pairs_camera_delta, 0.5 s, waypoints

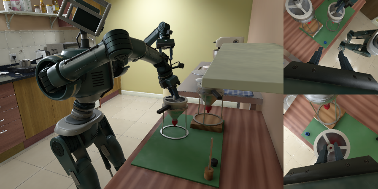R 169 6 990, 42 78 47, 45 27 -85, 21. L 153 -226 1224, 5 98 -18, -100 4 -3, 52. Base. Camera 533, -3 -95 -31

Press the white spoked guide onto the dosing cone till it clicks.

R: position x=+0 y=+23 z=+7 rotation rx=-0.3 ry=-0.2 rz=+1.2 grip=-10 | L: position x=+2 y=+1 z=+0 rotation rx=+0.0 ry=+0.0 rz=+0.1 | base forward=+0 left=+0 turn_left=+0.0
